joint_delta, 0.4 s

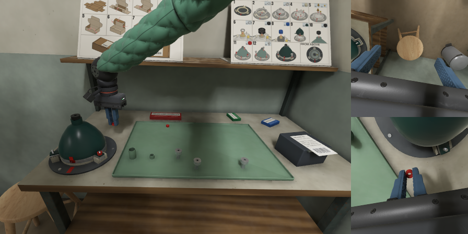R joints 76 15 -112 72 84 -61 74, 834 24 83, 0 0 -100, 21 98 0, 14. L joints 19 70 -30 124 69 -93 42, 572 438 296, 0 0 -100, 0 100 0, 110. Torso joints 930. Base. Camera 256 -224 401, 90 -1 -44, 1 -100 3

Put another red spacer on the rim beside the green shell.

R487428508449499489544486 L501499500501500498501500 B500500500
